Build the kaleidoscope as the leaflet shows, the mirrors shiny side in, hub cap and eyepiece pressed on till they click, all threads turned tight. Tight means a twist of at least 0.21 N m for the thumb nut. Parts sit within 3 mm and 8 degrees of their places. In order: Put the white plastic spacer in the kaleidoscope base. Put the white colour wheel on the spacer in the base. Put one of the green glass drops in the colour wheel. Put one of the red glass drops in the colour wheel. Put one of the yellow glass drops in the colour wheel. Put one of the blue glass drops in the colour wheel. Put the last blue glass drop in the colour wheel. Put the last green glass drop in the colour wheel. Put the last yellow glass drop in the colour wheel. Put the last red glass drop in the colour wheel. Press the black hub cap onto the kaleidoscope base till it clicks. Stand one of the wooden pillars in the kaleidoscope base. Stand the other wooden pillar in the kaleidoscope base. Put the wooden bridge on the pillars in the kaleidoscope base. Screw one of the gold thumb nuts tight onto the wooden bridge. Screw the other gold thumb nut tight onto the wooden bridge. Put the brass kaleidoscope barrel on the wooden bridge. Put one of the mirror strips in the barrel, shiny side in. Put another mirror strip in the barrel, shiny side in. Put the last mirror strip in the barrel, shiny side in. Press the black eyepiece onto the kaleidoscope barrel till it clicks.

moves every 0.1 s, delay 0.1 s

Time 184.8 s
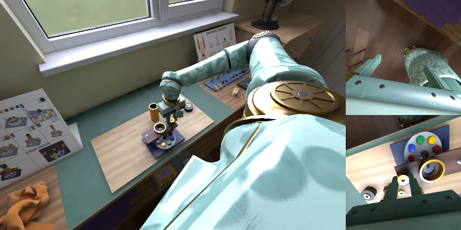C549 R501629356500600500417500444027e567544356 L426666201501600500561500579110e486609161 E448549

R500499500500504500500
R500499500500517500490
R500499500500533500500
R500499500500546500500
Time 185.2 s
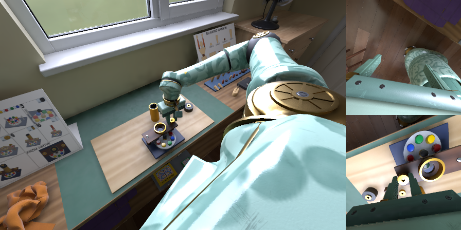C549 R501629356500600500409500458027e567544356 L426666201501600500561500579110e486609161 E448549

R500499500500554500500
R500499500500557500500
R500499500500558500500
R500499499500558500500
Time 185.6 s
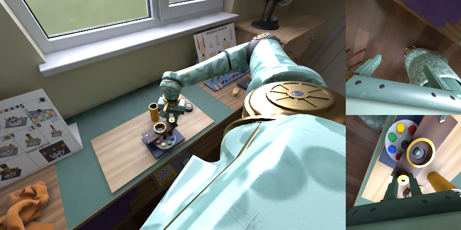C549 R501629356500600500403500526027e568545355 L426666201501600500561500579110e486609161 E448549

R500499499500558500500
R500499499499559500500
R499499500499558500500
R499499500500558500500e500500500
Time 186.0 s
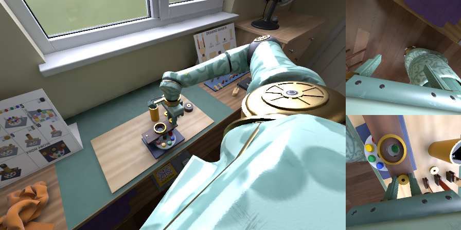C549 R501629355500600500456500590027e568547355 L426666201501600500561500579110e486609161 E448549

R499499500500558500500
R499499500500559500500
R499499500500558500500
R499499500500558500500
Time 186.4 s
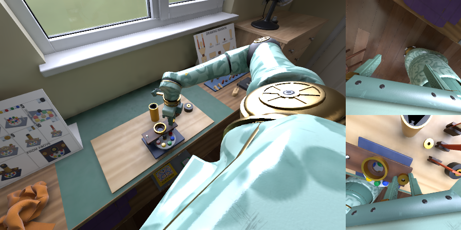C549 R501629355500600500540500591027e568547355 L426666201501600500561500579110e486609161 E448549

R499499500500558500500
R499500500500558500500
R499500500500558500500e501500500
R499500500500558500500
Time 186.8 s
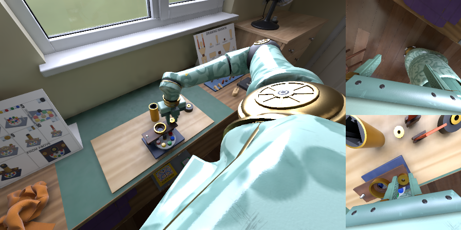C549 R501629355500600500596500529027e569549355 L426666201501600500561500579110e486609161 E448549

R499500500500558500500
R500500501500558500500
R500500501500558500500
R500500500500558500500
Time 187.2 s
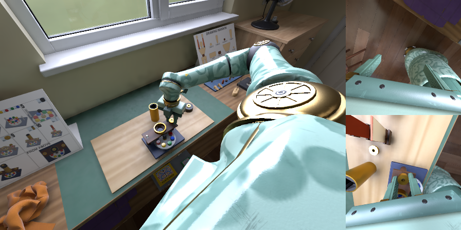C549 R501629355500600500578500438027e569550354 L426666201501600500561500579110e486609161 E448549

R500500500500555500500e501500500
R500500500500545500500
R500499500500533500500
R500499500500517500500
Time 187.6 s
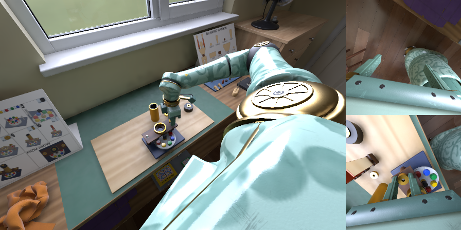C549 R501629356500600500517500401027e569550354 L426666201501600500561500579110e486609161 E448549

hold
hold
hold
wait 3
R500498500500500500510
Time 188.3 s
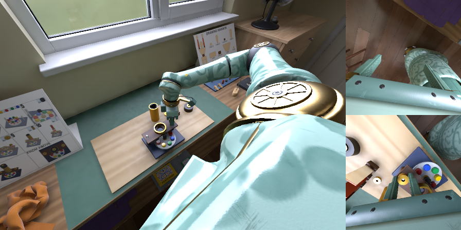C549 R501629355500600500508500400027e569550354 L426666201501600500561500579110e486609161 E448549

R500498500500500500509
hold
hold
R500500500500497500500
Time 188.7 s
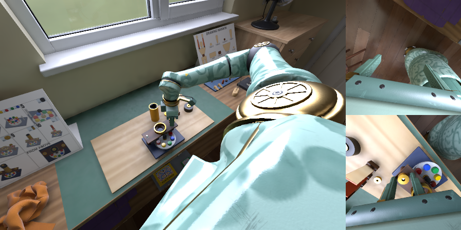C549 R501629356500600500508500400036e569550354 L426666201501600500561500579110e486609161 E448549

R500500499500483500500
R500500499500467500500
R501500500500454500500
R501500500500446500500
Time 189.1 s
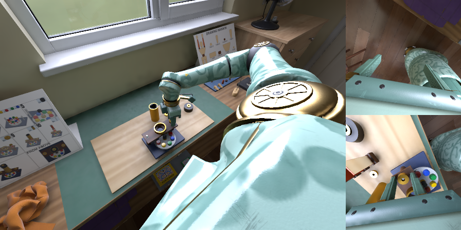C549 R501629355500600500540500408036e569550354 L426666201501600500561500579110e486609161 E448549

R500499500500443500500
R500499499500442500500
R500500499500441500500e500496501
R500500500500442501500
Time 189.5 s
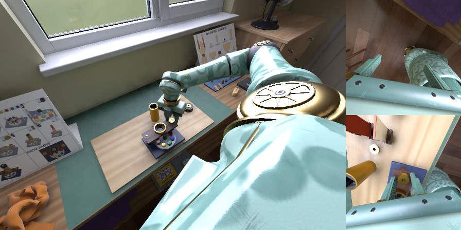C549 R501629355500600500598500479036e569549354 L426666201501600500561500579110e486609161 E448549

R500499500500442501500
R501499500501443500500
R501499500501442500500
R501500500500441500500
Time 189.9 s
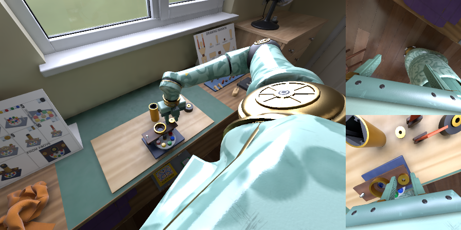C549 R501629355500600500586500552036e569548355 L426666201501600500561500579110e486609161 E448549

R500500500500442500500e497494502
R500500500500442500500
R500499500500442500500
R500499500500442500500
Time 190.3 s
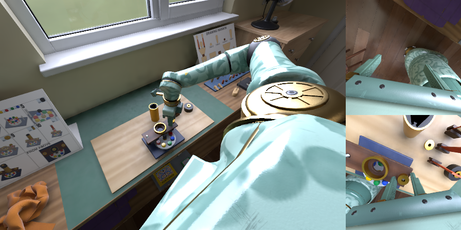C549 R501629356500600500516500599036e568546355 L426666201501600500561500579110e486609161 E448549

R500499500500442500500
R500500500500442500500
R500500500500442500500
R500500500500442500500
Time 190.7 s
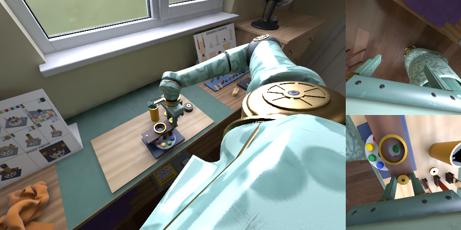C549 R501629356500600500435500576036e568546355 L426666201501600500561500579110e486609161 E448549

R500499500500442500500
R499499500500442500500
R500500500500442500500
R500500500500445500500
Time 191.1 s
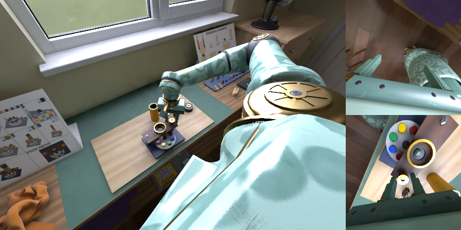C549 R501629356500600500401500490036e567546355 L426666201501600500561500579110e486609161 E448549

R500499500500455500500
R500499499500468500484e498496501
R500500499500483500500
hold
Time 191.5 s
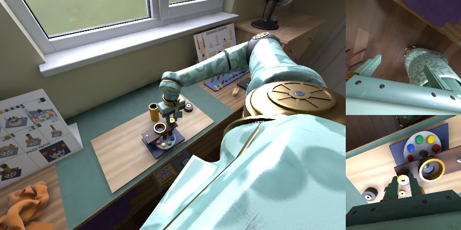C549 R501629356500600500416500445027e567545356 L426666201501600500561500579110e486609161 E448549

hold
R500500500500504500500
R500500500500517500490
R500500500500533500500
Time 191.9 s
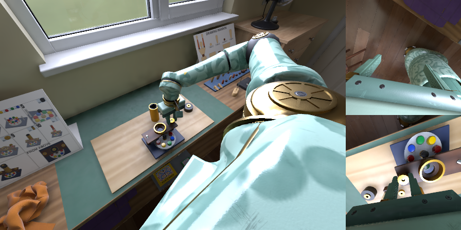C549 R501629356500600500412500452026e567545356 L426666201501600500561500579110e486609161 E448549

R500500500500546500500
R500500500500554500500
R500500500500558500500
R500500500500558500500
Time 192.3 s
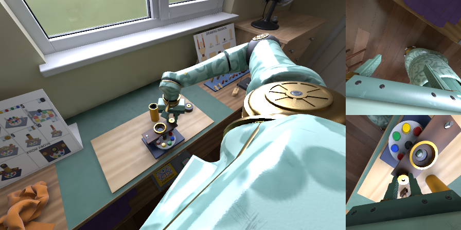C549 R501629356501600500401501515026e567545356 L426666201501600500561500579110e485609161 E448549

R500500500500558500500
R500500500500559500500
R500500500500558500500e500500500
R500500500500558500500
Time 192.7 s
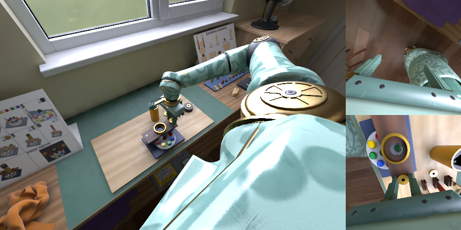C549 R501629356500600500456501590026e568547355 L426666201501600500561500579110e485609161 E448549

R499500500500558500500
R499500500500558500500
R499500500500558500500
R499500500500559500500
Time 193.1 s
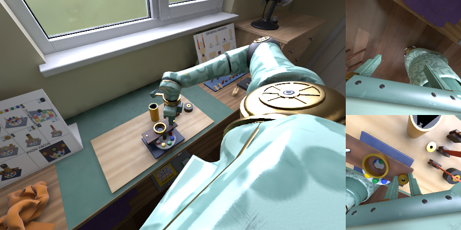C549 R501629356500600500540500592025e568548355 L426666201501600500561500579110e485609161 E448549

R499500500500558500500
R499500500500558500500e500501500
R499500500500558500500
R499500500500558500500
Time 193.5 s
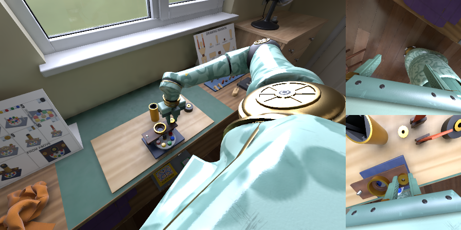C549 R501629355500600500592500539025e569548355 L426666201501600500561500579110e485609161 E448549

R499500500500559500500
R500500500500558500500
R500500500500558500500
R500500500500558500500e499501500
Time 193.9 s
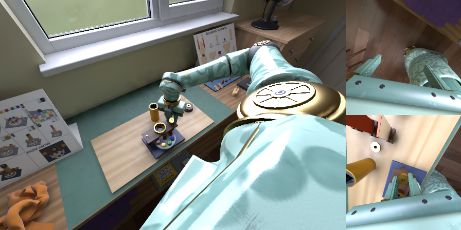C549 R501629355500600500590500456025e569549354 L426666201501600500561500579110e486609161 E448549

R500500500500558500500
R500500500500556500500
R500500500500545500500
R500500500500532500500
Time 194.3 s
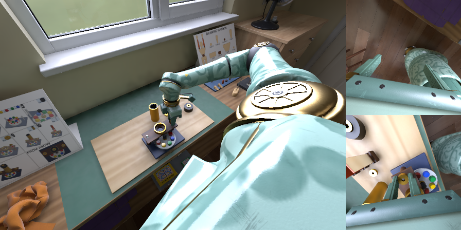C549 R501629356500600500522500402025e569551354 L426666201501600500561500579110e486609161 E448549

R500500500500517500500
hold
hold
hold
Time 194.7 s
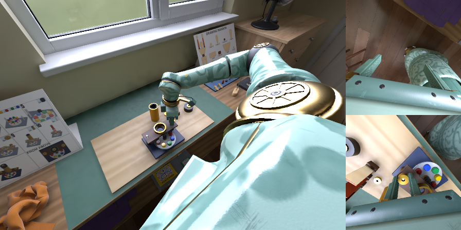C549 R501629356500600500507500400025e569551354 L426666201501600500561500579110e486609161 E448549

hold
hold
R500501500
hold
hold
R500501500500500500510
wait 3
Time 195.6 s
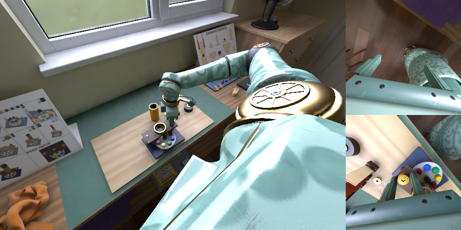C549 R501630356501600500507500400035e569551354 L426666201501600500561500579110e486609161 E448549

R501499500500496500500
R500499500500483500500
R500500499500468500500
R500500499500454500500
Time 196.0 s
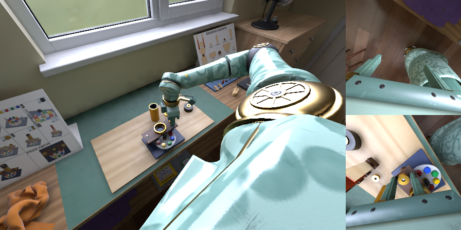C549 R501630355500600500531500405035e569551354 L426666201501600500561500579110e486609161 E448549

R500499500500445500500e499493502
R500499500500443500500
R500499500500443500500
R501500499500441500500
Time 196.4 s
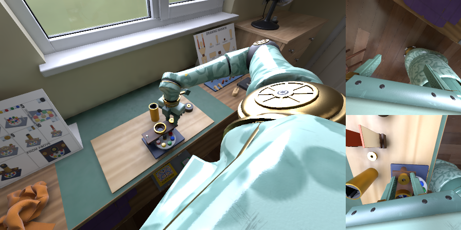C549 R501630355500600500591500459035e568549355 L426666201501600500561500579110e486609161 E448549

R501500500500441500500
R500500500500442500500
R500499500500442500500
R500499500500443500500
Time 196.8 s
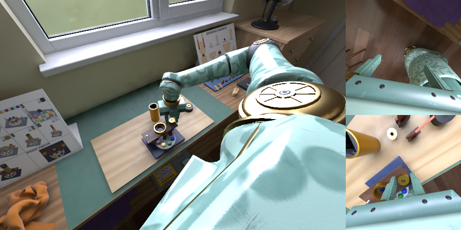C549 R501630356500600500594500533035e568548355 L426666201501600500561500579110e486609161 E448549

R501500500500442500500
R500500500500442500500
R500499500500442500500
R500499500500441500500
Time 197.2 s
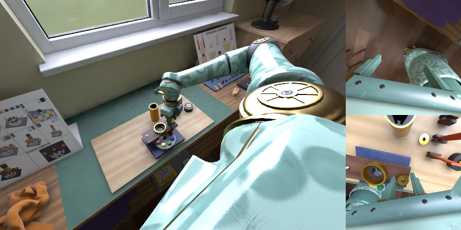C549 R501630356501600500527500596035e568548355 L426666201501600500561500579110e486609161 E448549

R500500500500442500500e500496501
R500500500500442500500
R500499500500442500500
R500500500500442500500
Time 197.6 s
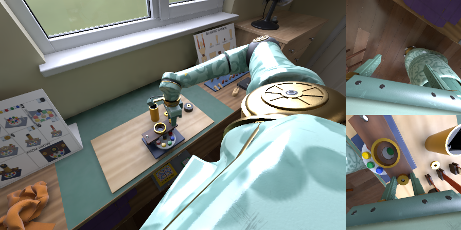C549 R501629356500600500444500583035e568547355 L426666201501600500561500579110e486609161 E448549

R500500500500442500500
R500499500500442500500
R500499500500442500500e498496501
R500500500500442500500
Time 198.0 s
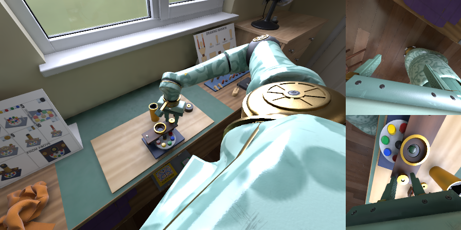C549 R501630356500600500401500511035e567546355 L426666201501600500561500579110e486609161 E448549

R500500500500445500500
R500500499500455500500
R500499499500468500480
R500499500500483499500
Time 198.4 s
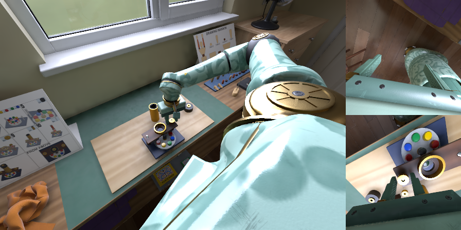C549 R501630356500600500415500448027e567545356 L426666201501600500561500579110e486609161 E448549

hold
hold
R500500500500504500500
R500500500500518500500
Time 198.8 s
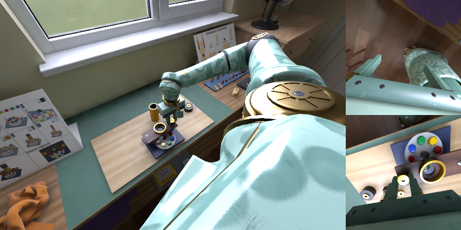C549 R501630356501600500416500445027e567545356 L426666201501600500561500579110e486609161 E448549

R500500500500534500500
R500500500500547500500
R500500500500556500500e501499500
R500500500500559500500
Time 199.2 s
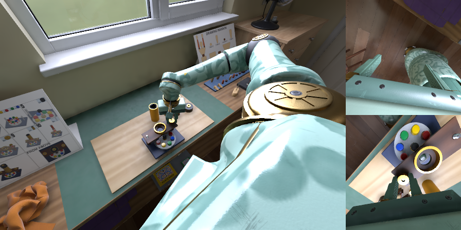C549 R501630356500600500400500495027e567546356 L426666201501600500561500579110e485609161 E448549

R500500500500560500500
R500500500500560500500
R500500500500560500500
R500500500500560500500
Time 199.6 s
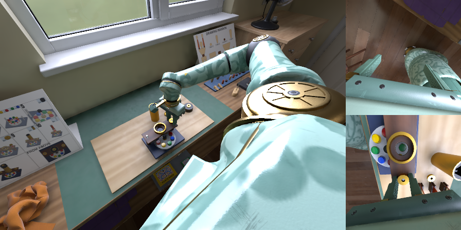C549 R501630356500600500433500574027e567546355 L426666201501600500561500579110e485609161 E448549

R500500500500560500500
R500500500500560500500
R500500500500560500500
R500500500500560500500e499498501
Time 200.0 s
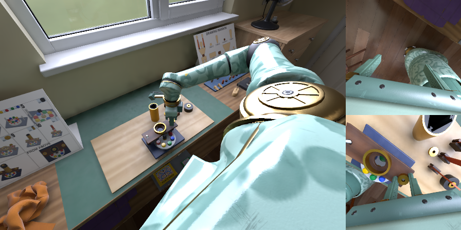C549 R501630356500600500516500599027e568548355 L426666201501600500561500579110e486609161 E448549

R499500500500560500500
R499500500500560500500
R500500500500559500500
R500500500500559500500
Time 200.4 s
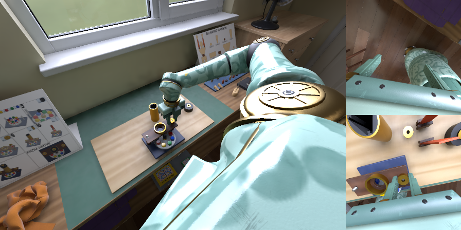C549 R501630355500600500592500540027e568548355 L426666201501600500561500579110e486609161 E448549

R500500500500558500500
R500500500500551500500
R500500500500541500500
R500500500500533501500
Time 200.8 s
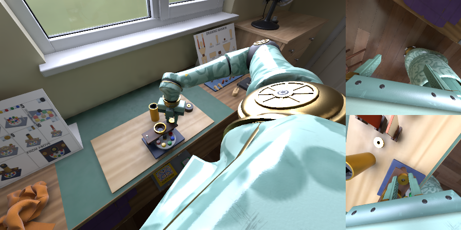C549 R501630355500600500597500474027e569549355 L426666201501600500561500579110e486609161 E448549

R500500500500527501500
R500500500500522500500
R500500500500519500500
R500500500500517500500
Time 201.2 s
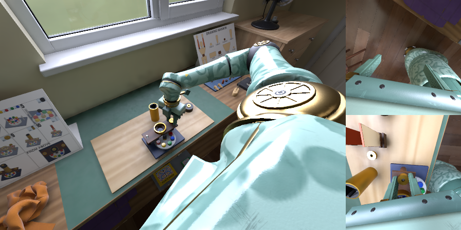C549 R501630355500600500577500437027e569550354 L426666201501600500561500579110e486609161 E448549

R500500500500515500500
R500500500500514500500
R500500500500514500500
R500500500500514500500
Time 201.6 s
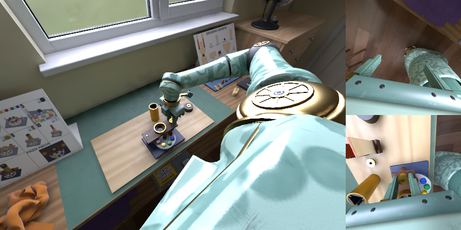C549 R501630355500600500562500422027e569550354 L426666201501600500561500579110e486609161 E448549

R500500500500514500500
R500500500500510500500
R500500500500507500500
R500500500500506500500
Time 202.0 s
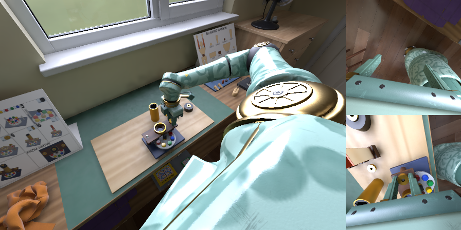C549 R501630355500600500550500413027e569550354 L426666201501600500561500579110e486609161 E448549

R500500500500500500500
hold
hold
hold
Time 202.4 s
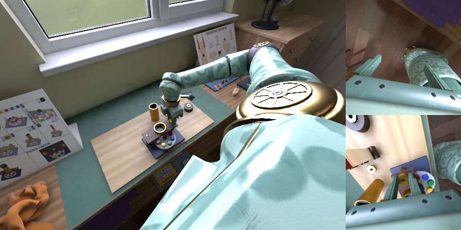C549 R501630355500600500550500413027e569550354 L426666201501600500561500579110e486609161 E448549

hold
R500500500500500500500
R500500500500502500500
R500500500500505500500
R500500500500505500500
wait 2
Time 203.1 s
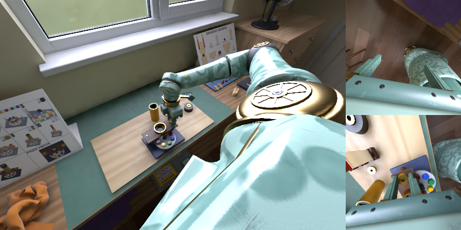C549 R501630355500600500546500411027e569550354 L426666201501600500561500579110e486609161 E448549

R500500500500501500510
hold
hold
hold
hold
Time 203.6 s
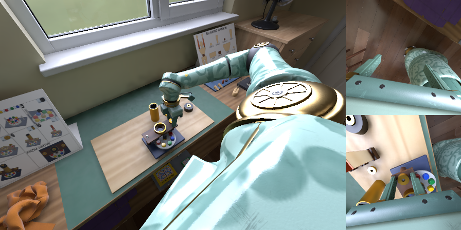C549 R501630355500600500546500411037e569550354 L426666201501600500561500579110e486609161 E448549

hold
R500495500
R500490500500499500500
R500482502
R498477506501498499503
R496481516501496498500
